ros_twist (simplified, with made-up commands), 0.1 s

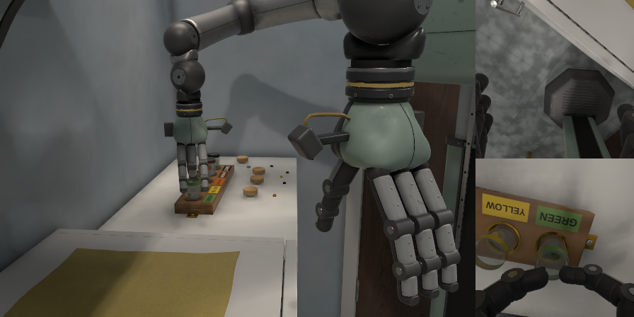R 422 -385 76, 0 0 -100, 27 96 0, 9, tips 0 -15 128, 23 95 136, 0 12 130, -23 94 136. L 432 220 169, 0 0 -100, 0 -100 0, 126, tips 0 76 145, 23 -74 147, 0 -74 147, -23 -74 147. Base. Camera 711 522 360, -40 -88 -25, -91 41 -2

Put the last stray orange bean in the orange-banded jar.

right_twist: {linear: {x: 0.003, y: 0.003, z: 0.075}, angular: {x: 0.00, y: 0.00, z: 0.00}}
right_gripper: {position: 0.017}
right_thumb: {thumb_x: 0.000, thumb_y: -0.002, thumb_z: 0.010}
right_index: {index_x: 0.000, index_y: 0.012, index_z: -0.009}
right_middle: {middle_x: 0.000, middle_y: 0.000, middle_z: 0.000}
right_ring: {ring_x: 0.000, ring_y: 0.010, ring_z: -0.007}
left_twist: {linear: {x: 0.000, y: 0.000, z: 0.000}, angular: {x: 0.00, y: 0.00, z: 0.00}}
left_gripper: {position: 0.126}
left_thumb: {thumb_x: 0.000, thumb_y: 0.000, thumb_z: 0.000}
left_index: {index_x: 0.000, index_y: 0.000, index_z: 0.000}
left_middle: {middle_x: 0.000, middle_y: 0.000, middle_z: 0.000}
left_ring: {ring_x: 0.000, ring_y: 0.000, ring_z: 0.000}
cmd_vel: {linear: {x: 0.000, y: 0.000}, angular: {z: 0.00}}
